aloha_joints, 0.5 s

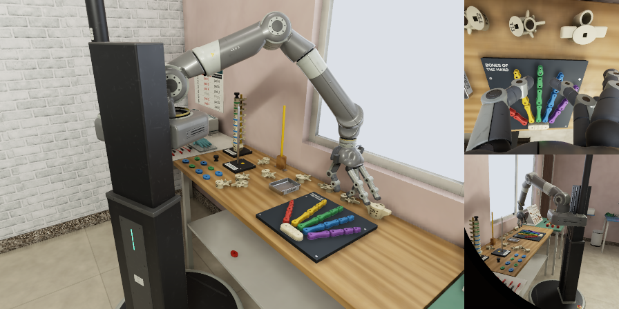R joints 42 61 -21 85 14 43 31, 403 -529 105, -2 -6 -100, -41 -91 6, 31, tips 0 -28 177, 30 117 163, 0 26 178, -30 117 163. Torso joints 875. Base. Camera -665 -705 644, 78 50 -37, 54 -84 0
[0.729, 1.057, -0.360, 1.476, 0.250, 0.752, 0.536, 0.20, 0.000, -0.028, 0.177, 0.030, 0.117, 0.163, 0.000, 0.026, 0.178, -0.030, 0.117, 0.163, 0.875, 0.000, 0.000, 0.000]

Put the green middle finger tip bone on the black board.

[0.756, 0.952, -0.354, 1.472, 0.166, 0.913, 0.494, 0.39, 0.000, -0.042, 0.176, 0.030, 0.124, 0.158, 0.000, 0.041, 0.178, -0.030, 0.124, 0.158, 0.875, 0.000, 0.000, 0.000]
